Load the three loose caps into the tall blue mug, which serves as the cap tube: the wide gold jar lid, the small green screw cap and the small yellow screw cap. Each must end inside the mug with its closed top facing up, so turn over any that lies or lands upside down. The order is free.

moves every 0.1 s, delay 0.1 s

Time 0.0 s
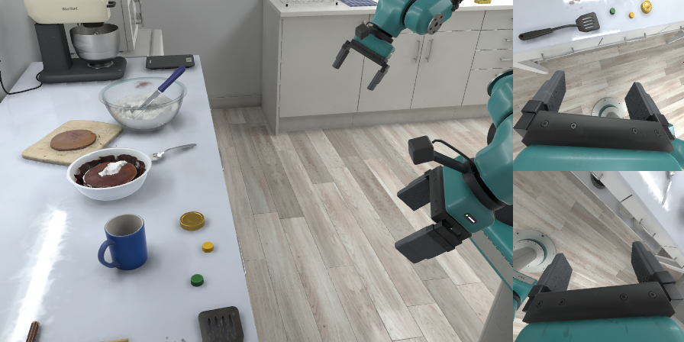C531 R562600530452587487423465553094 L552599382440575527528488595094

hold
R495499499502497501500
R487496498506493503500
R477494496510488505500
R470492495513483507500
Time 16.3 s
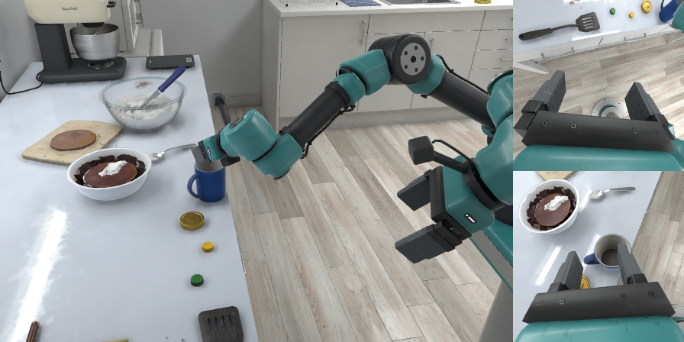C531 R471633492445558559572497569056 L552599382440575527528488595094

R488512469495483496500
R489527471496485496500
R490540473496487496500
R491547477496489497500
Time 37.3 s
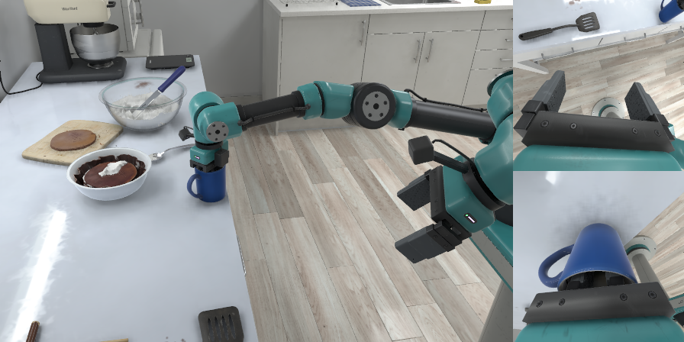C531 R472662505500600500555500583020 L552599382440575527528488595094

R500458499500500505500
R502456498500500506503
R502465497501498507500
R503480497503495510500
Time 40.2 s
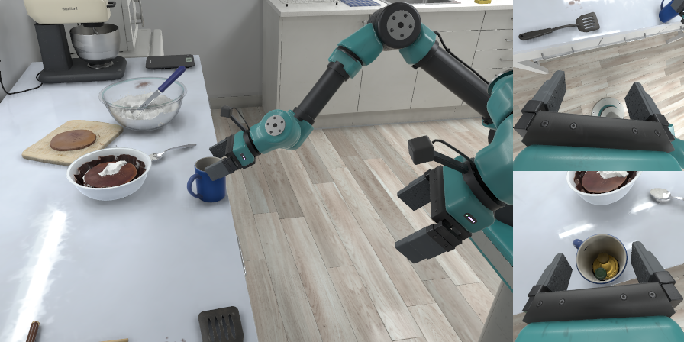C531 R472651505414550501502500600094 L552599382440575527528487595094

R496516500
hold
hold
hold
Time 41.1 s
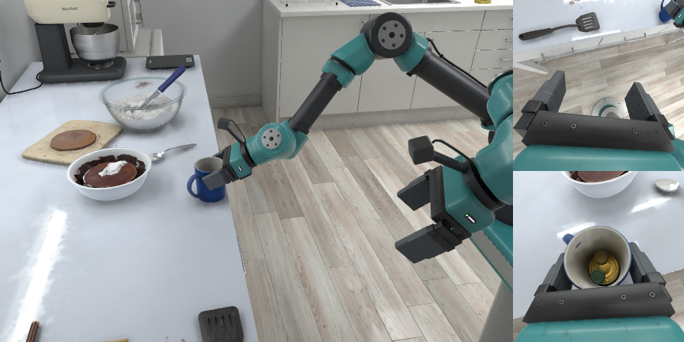C531 R471656505414550501502500600079 L552599382440575527528487595094

R500500500500500500490
R500500500500500500490
R498495496
R495490490
R489490480500498501500
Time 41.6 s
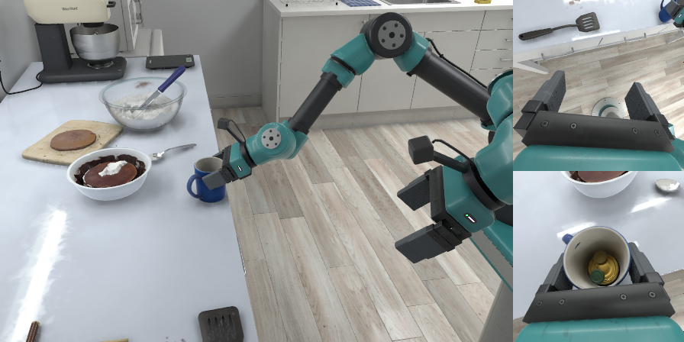C531 R470655503414551501501500600078 L552599382440575527528487595094

R485494471500497501500
R483497466500497500500
R482498465500497500500
R482499464500496501500
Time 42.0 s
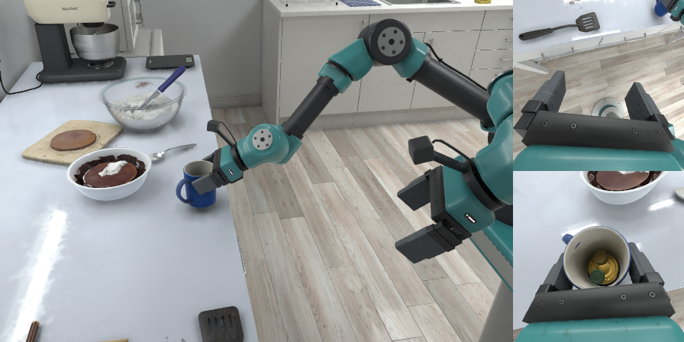C531 R463653491414551498497500600078 L552599382440575527528488595094

R483499465500496501500
R482499466500497500500
R482499465500497500500
R482499464500497501500
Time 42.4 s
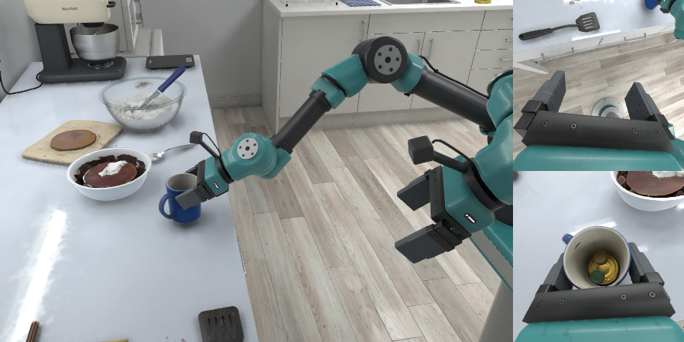C531 R455653475414550493492500600078 L552599382440575527528488595094

R483499465499496501500
R482499465499496500500
R482499465500497500500
R483499466501497501500
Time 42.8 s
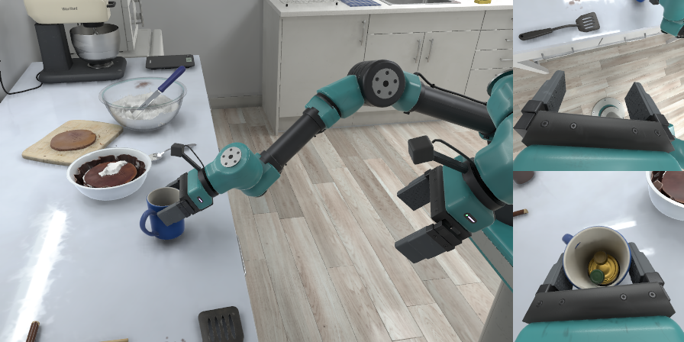C531 R447653460415550488486500599078 L552599382440575527528488595094

R484499469500497501500
R486500473500498500500
R489502479
R493505487
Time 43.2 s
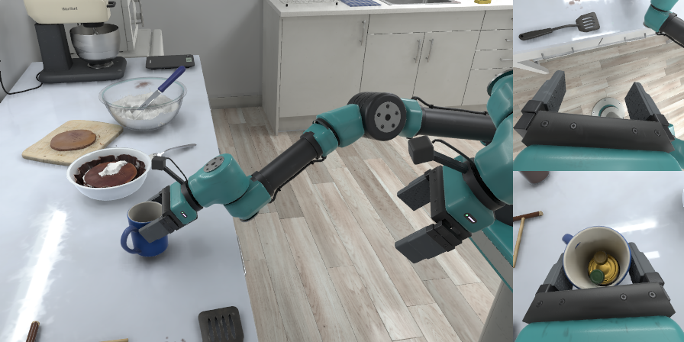C531 R440653447415550485482500598078 L552599382440575527528488595094

R497507494
R499506498
hold
hold
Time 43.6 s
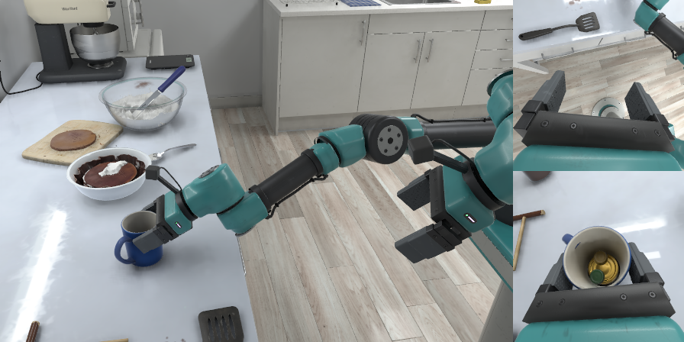C531 R439656444415550485483500598078 L552599382440575527528488595094

hold
R499501501500500500516
hold
R500501500
hold
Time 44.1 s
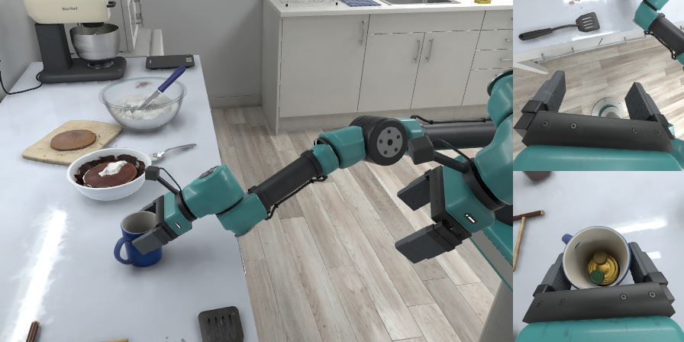C531 R439656445415550485483500598092 L552599382440575527528488595094

hold
hold
R502493500
R505480501
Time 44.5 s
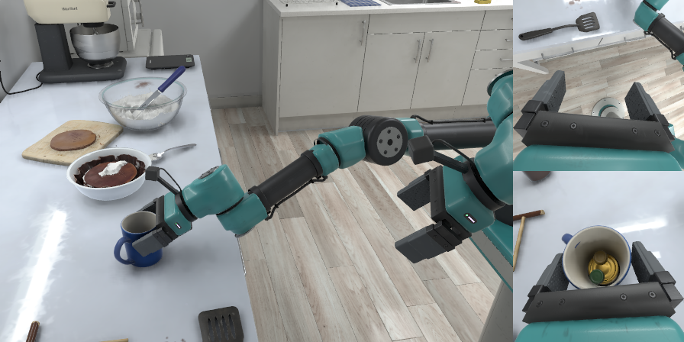C531 R439655444415550485483500598094 L552599382440575527528487595094

R509470502
R511468502
R516468503
R522468504
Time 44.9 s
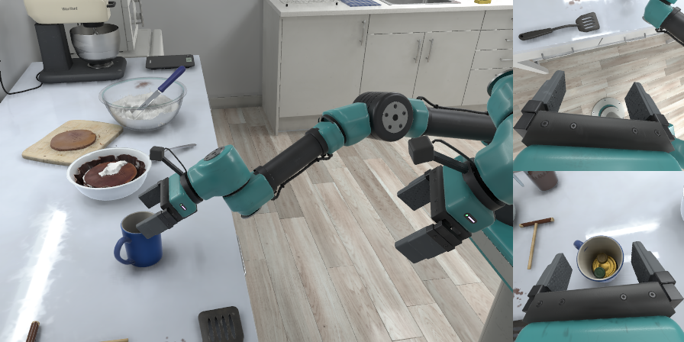C531 R444642445415550485483500599094 L552599382440575527528487595094

R527466505
R529468505
R523475504
R511489502
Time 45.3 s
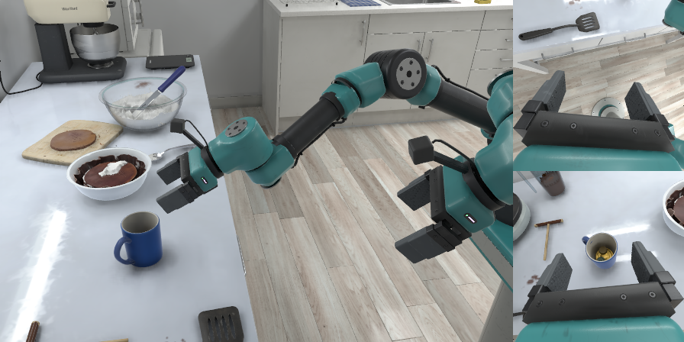C531 R456628448415550485483500599094 L552599382440575527528487595094

hold
hold
hold
hold
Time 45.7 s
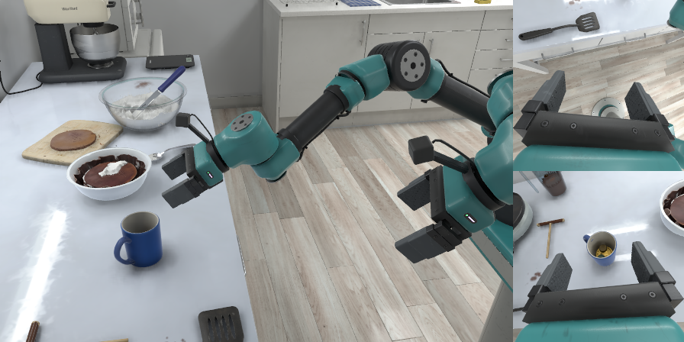C531 R456628448415550485483500598094 L552599382440575527528487595094

hold
hold
hold
hold
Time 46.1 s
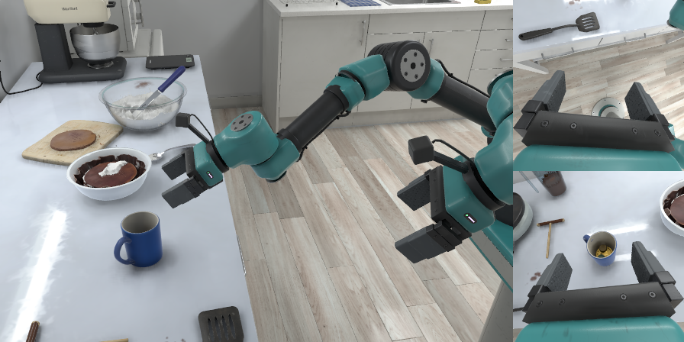C531 R456628448415550485483500598094 L552599382440575527528487595094

hold
hold
hold
hold
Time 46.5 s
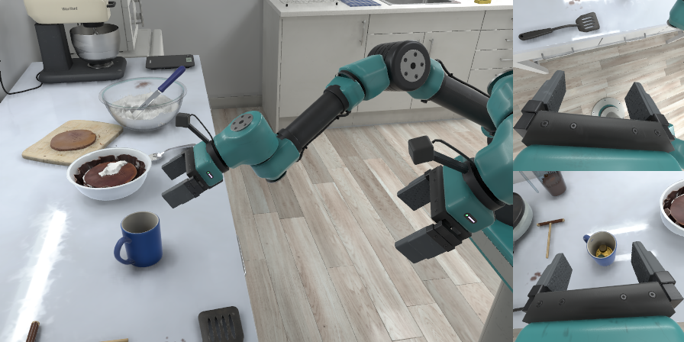C531 R456628448415550485483500598094 L552599382440575527528487595094

done
